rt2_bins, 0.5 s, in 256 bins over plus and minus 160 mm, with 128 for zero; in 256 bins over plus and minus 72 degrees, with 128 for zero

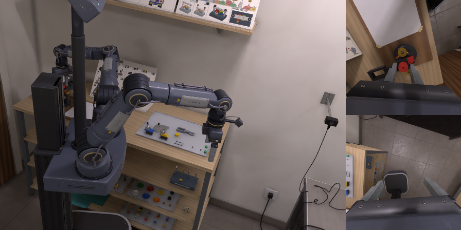R 528 -188 360, 0 0 -100, 0 -100 0, 110. L -280 604 151, 0 -1 -100, -72 -69 0, 34. Base. Camera 272 -1218 1136, 7 85 -52, 99 -1 13

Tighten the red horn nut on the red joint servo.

0 128 128 128 128 128 128 0 128 128 128 128 128 129 223 128 128 128
